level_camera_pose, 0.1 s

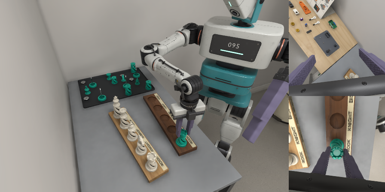R 164 612 510, 0 100 0, 97 0 23, 36. L 256 286 199, -42 82 -38, -91 -40 14, 128. Camera 1506, -1 62 79, 100 1 0
R541653377500600500597500523036 L564571300458582462409460514128

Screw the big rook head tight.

R541654377500600500600500496026
